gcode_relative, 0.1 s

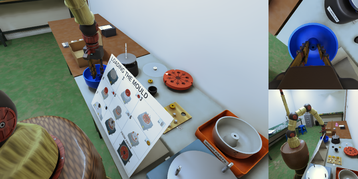R 451 385 77, -1 0 -100, 60 -80 0, 34. Base. Camera 141 -269 613, 49 54 -69, 74 -67 1

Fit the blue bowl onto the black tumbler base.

G91 G1 X-0.4 Y-0.4 Z21.3 A-0.1 B0.0 C2.9 S0.3
